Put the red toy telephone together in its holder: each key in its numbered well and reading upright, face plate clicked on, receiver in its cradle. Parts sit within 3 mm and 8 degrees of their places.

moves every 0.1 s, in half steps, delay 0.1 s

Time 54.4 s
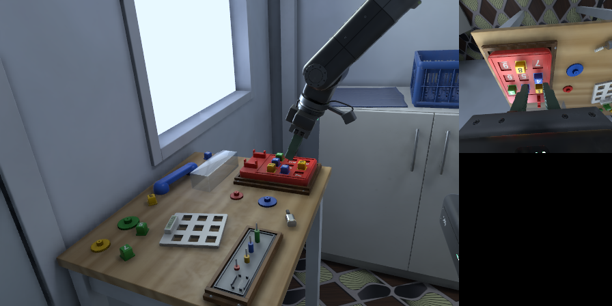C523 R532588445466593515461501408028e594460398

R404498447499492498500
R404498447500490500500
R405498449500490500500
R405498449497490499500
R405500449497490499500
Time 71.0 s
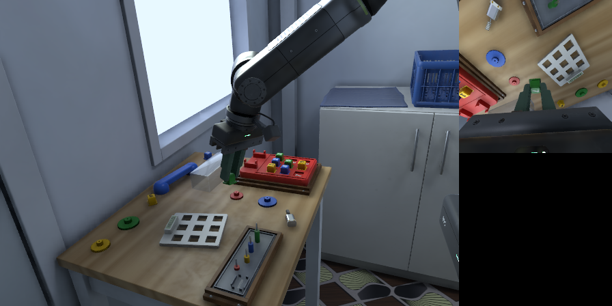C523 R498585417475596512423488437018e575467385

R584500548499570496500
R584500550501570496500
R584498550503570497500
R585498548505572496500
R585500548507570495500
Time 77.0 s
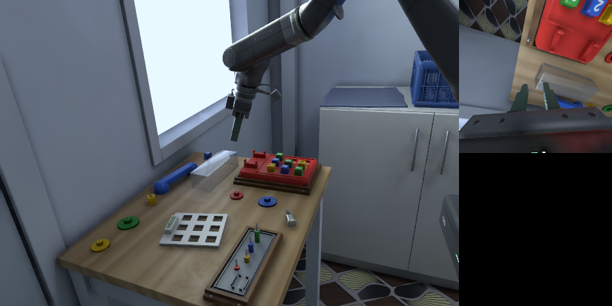C523 R497587484470595500502501400028e570483423

R454502544498430505500
R456504542496432508500
R453510540495434508500
R450518539495438510500
R459530521496454508500
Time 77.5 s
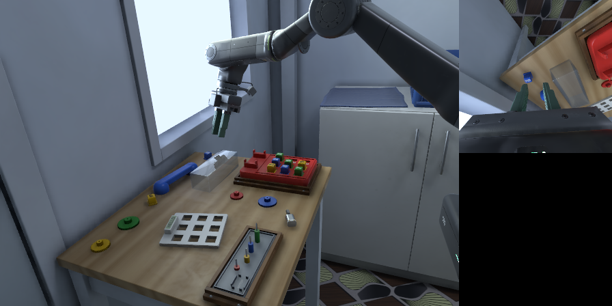C523 R485589496472593478560499420028e560505438

R474534503498474505500
R488520496499488503500
hold
R499498498501500502500
hold
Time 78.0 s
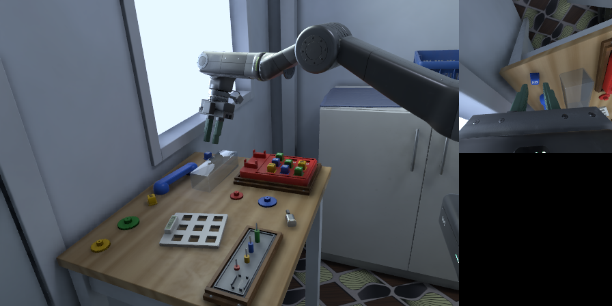C523 R480595497474592471574499433028e554523444

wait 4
R501496496
hold
hold
hold
R495520491500502500500
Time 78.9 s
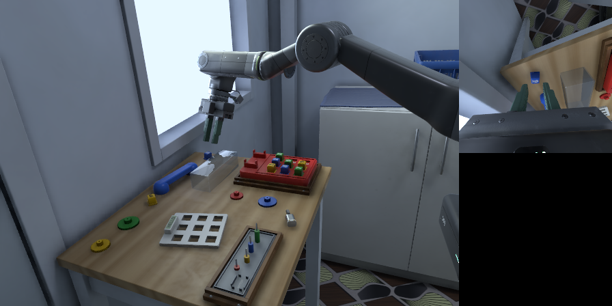C523 R479595497473592471574500432028e554522444

R488540485500504500500
R485548482
R488536485
R495520491
hold
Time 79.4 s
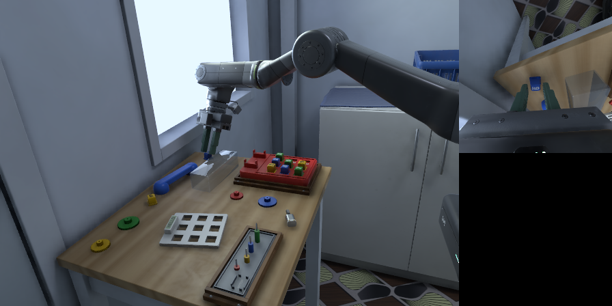C523 R477604494473592471572500431028e552525443

hold
hold
R501498497
R501498497502500499486
hold
R501498497500500500500
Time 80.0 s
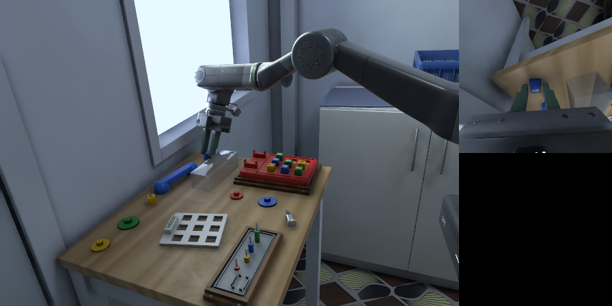C523 R476605494473592472572500431028e552526443

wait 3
R501498497500500500494
hold
hold
R501468497502504499500
R505438496501510497500
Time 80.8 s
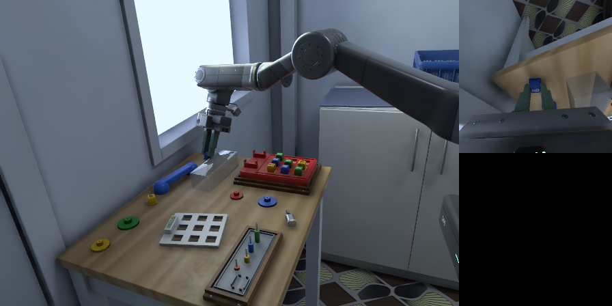C523 R476604494473592471572500431018e552526443

R516420490502534495500
R530424483504558492500
R546438475505570490500
R557460469503572490500
R562480465502574493500
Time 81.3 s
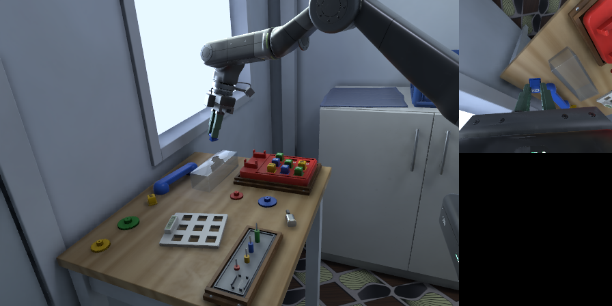C523 R484587491469594487536499407018e559502435

R565490463500574494500
R567496463498574494500
R565498463499574496500
R565498463497576499500
R567498463497576499500
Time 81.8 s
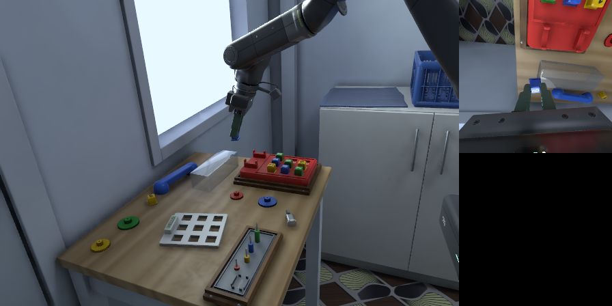C523 R501585482471595507468498405018e571481421

R567498463496574499500
R567498463496574501500
R568500465497576503500
R567500463499576503500
R567498463499576503500
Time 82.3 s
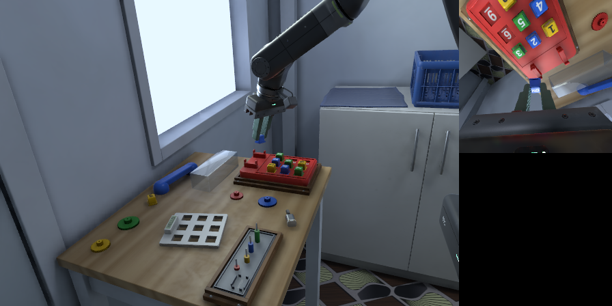C523 R519585473480596522415494447018e580470411

R567498463499574503500
R566498465499574503500
R568500465501576502500
R571506461503576501500
R571512461504570501500
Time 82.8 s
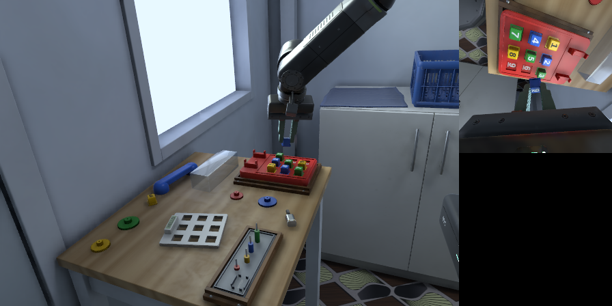C523 R537585463496595530401492513018e586464403

R554524472503550501500
R532530482503526501500
R514522491500510500500
R505508496
hold
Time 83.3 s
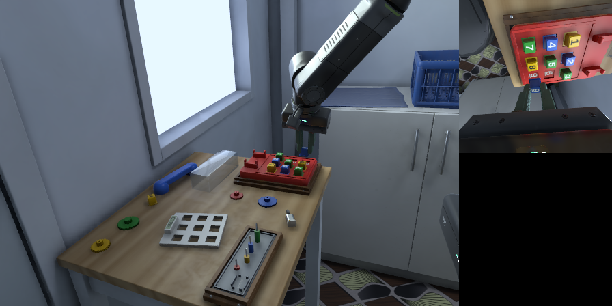C523 R547591458506595531410491542018e586464401

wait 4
R503500501
hold
hold
hold
R501512497
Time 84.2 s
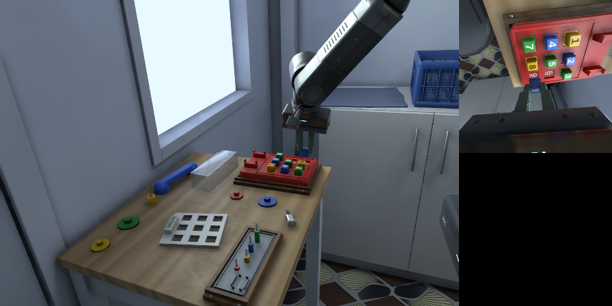C523 R547591458506595531410492542018e586464402

R502526499
R502526499
R503518501
R504508501502500499500
R507504502503500497500
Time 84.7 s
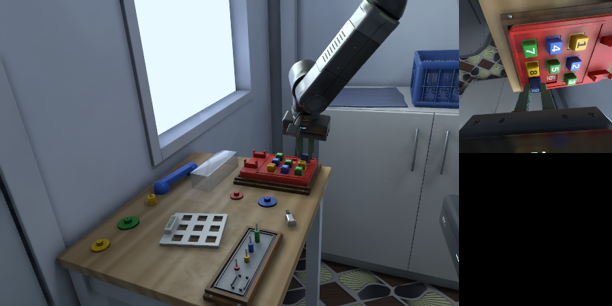C523 R547596459506595531410492542018e582466404

R504504499506500487500
R499506498507500478500
R499504498505500483500
hold
hold
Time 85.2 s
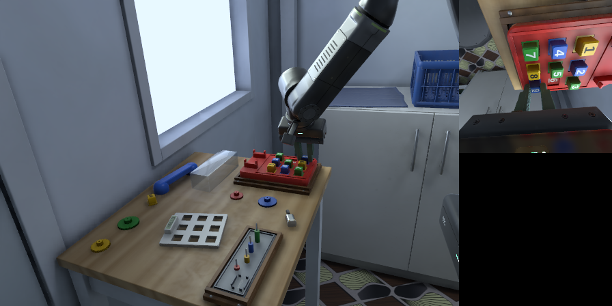C523 R547597459517592536409500542018e578469404

hold
hold
R501500497500500500510
R501500497500500500507
hold
hold
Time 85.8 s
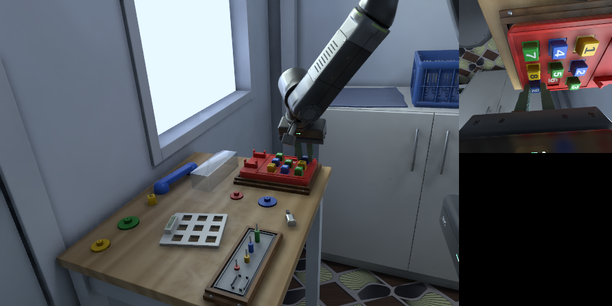C523 R547597459516592536409500542024e578469404

hold
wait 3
R499474498
R490450497500498500503
R458446485500490500500
R425462474499482503500
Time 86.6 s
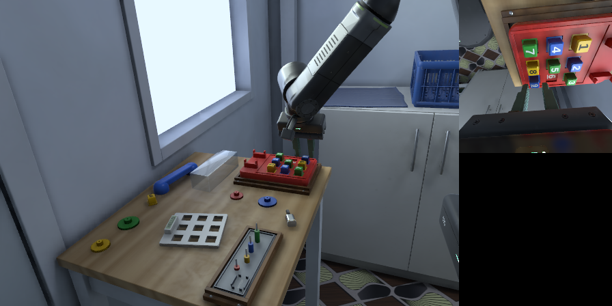C523 R546592458516592536409500542025e581467402

R402480470499478503500
R399492467499476503500
R397498467499474503500
R397498467499472503500
R397498467499474503500
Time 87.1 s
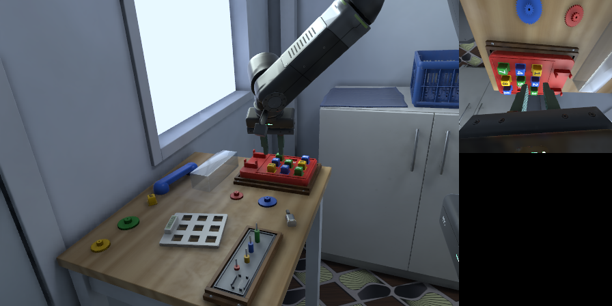C523 R522587450507593537403499523028e574469396

R399498467499474503500
R399500467500474500500
R399500467500474500500
R399498467501474502500
R399498467501474502500
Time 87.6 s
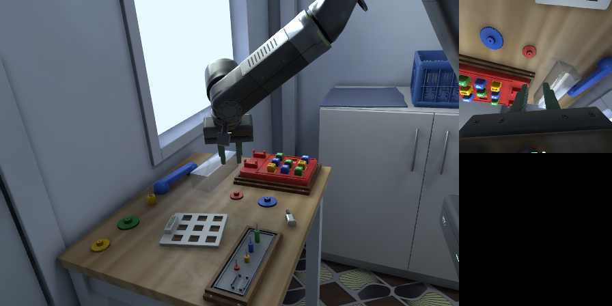C523 R494587441498593537400499499028e562477391

R397498467502474499500
R397500467502474499500
R399500468501474502500
R400502470501476502500
R402512476502478499500
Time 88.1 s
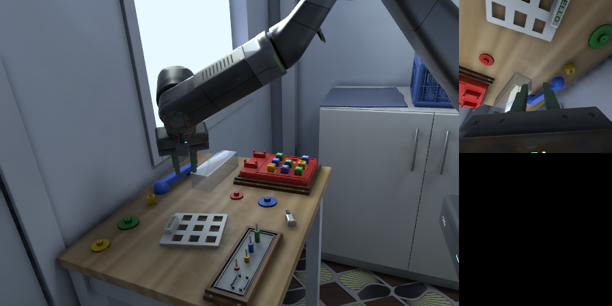C523 R466588432489592537403499475028e550489387

R410524481502480499500
R438532495502486499500
R468532505
R490520508501498502500
hold
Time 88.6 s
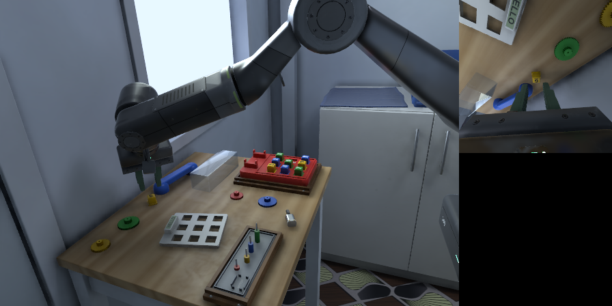C523 R447594428486592536408501461028e538506385

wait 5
R503498501
hold
hold
hold
R499520509
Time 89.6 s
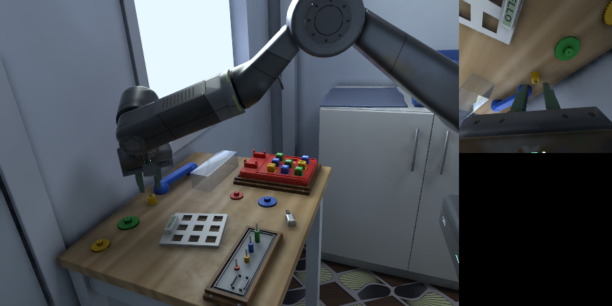C523 R446595429485592536408500461028e538506386

R495540517
R495546521
R495534517
R499520509
hold
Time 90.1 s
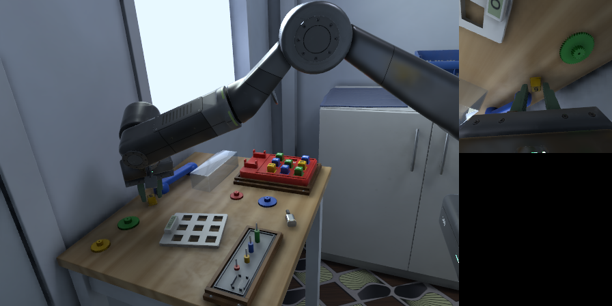C523 R445604433485592536408500461028e535512388

hold
R502498499
R502498499500500500486
hold
hold
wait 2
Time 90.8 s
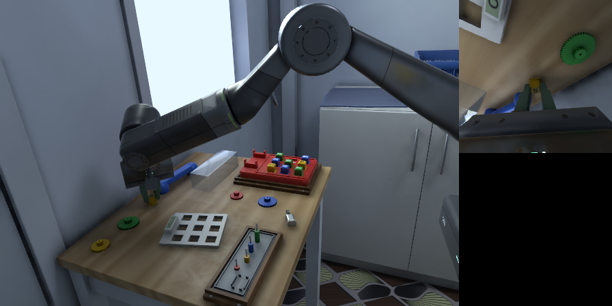C523 R445605433485592536408500461018e534513388

hold
R503498501500500500494
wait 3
R502472499
R504444501500498500500
R519420506499492498500
R541416513499486496500
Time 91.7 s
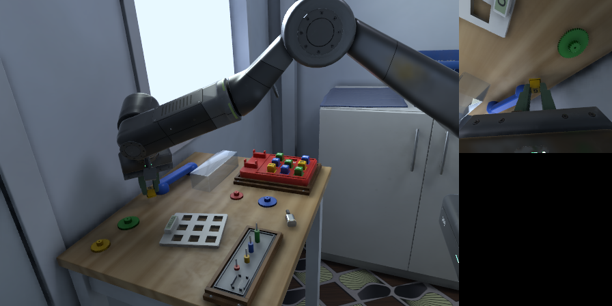C523 R445597433484592536409500460018e536510388

R569432520499482496500
R591458527499480496500
R603482531499478496500
R605492532499476496500
R605498532500478494500
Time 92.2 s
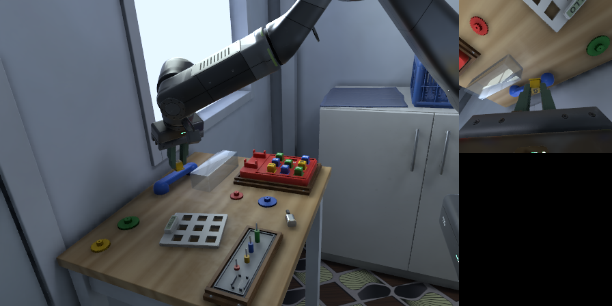C523 R466585439481593532417502444018e551488391

R605498532500478494500
R605500530501478496500
R607498531501478496500
R607498531501476496500
R605498530501476496500
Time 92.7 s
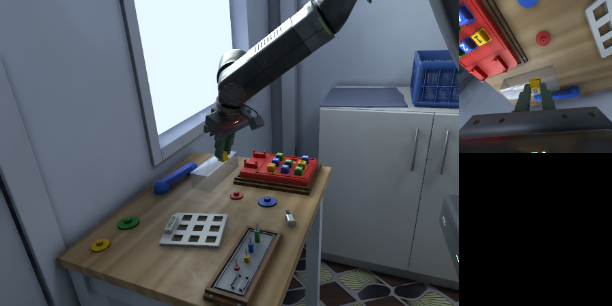C523 R494585448478594528431506427018e568474396

R605498530499478496500
R605498530501478496500
R605500532501478496500
R605502530501478496500
R602506529501480496500
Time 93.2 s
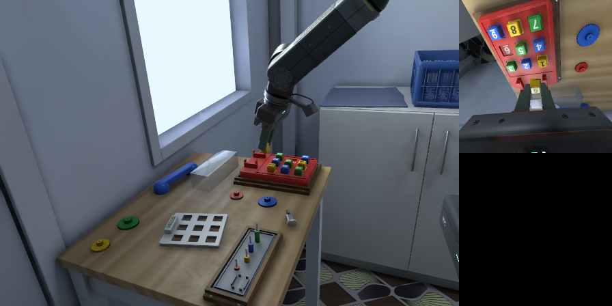C523 R522585457476594523449508415018e583465401

R592512526501482497500
R564522517501488497500
R532530507
R510522503
hold
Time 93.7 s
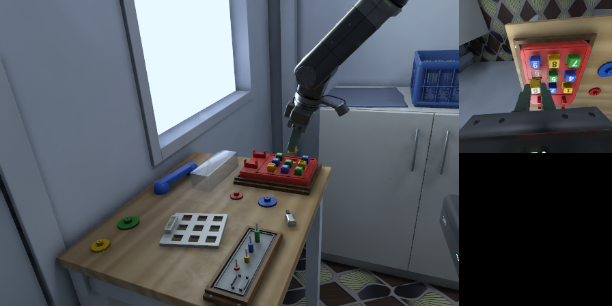C523 R538591462475595521459509409018e590463405

hold
hold
R501498497
hold
R501498496
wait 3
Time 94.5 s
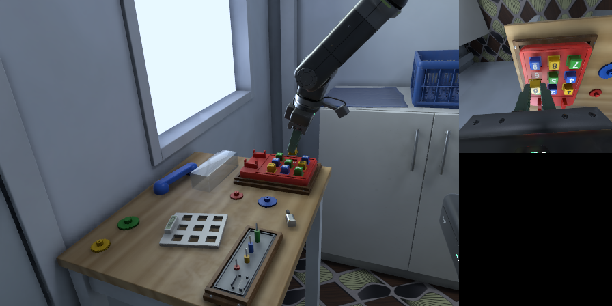C523 R538591462475595521458509409018e590463406

R502514499
R502526499
R502526499
R499518498
R497510497499500503500
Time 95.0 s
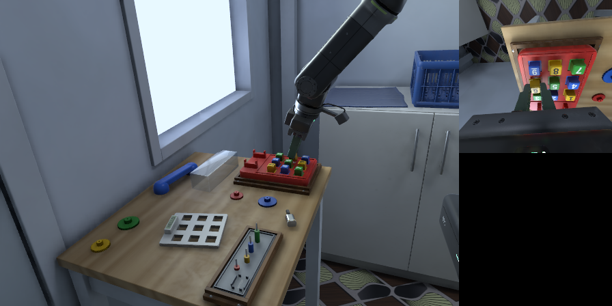C523 R538595462475595521458509410018e587465407

R497504497498500505500
R499504498494500513500
R504506499493500522500
R504504501495500517500
hold
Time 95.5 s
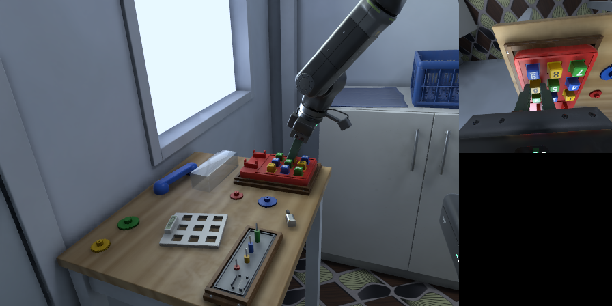C523 R538597462465592517458501409018e587466410

hold
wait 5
R502500499500500500510
R502500499500500500507
hold
hold
